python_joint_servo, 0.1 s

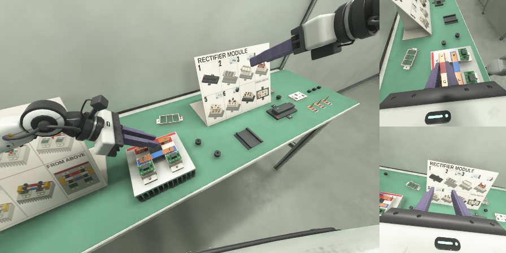R joints 134 77 -109 119 -91 58 26, 529 -287 316, 74 27 -62, 34 -94 0, 56. L joints 71 58 -77 119 -87 49 -18, 443 72 100, 20 -67 -71, -96 -29 0, 19. Torso joints 385. Base. Camera 149 -12 474, 67 -10 -73, -15 -99 0
right.servo_j([2.340, 1.348, -1.904, 2.081, -1.590, 1.020, 0.460])
right.gripper.move(0.056)
left.servo_j([1.238, 1.015, -1.335, 2.077, -1.520, 0.859, -0.317])
left.gripper.move(0.019)
torso.move(0.385)
base.move(0.000, 0.000, 0.000)

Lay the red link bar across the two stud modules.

left.servo_j([1.228, 1.014, -1.340, 2.075, -1.530, 0.849, -0.321])
left.gripper.move(0.009)
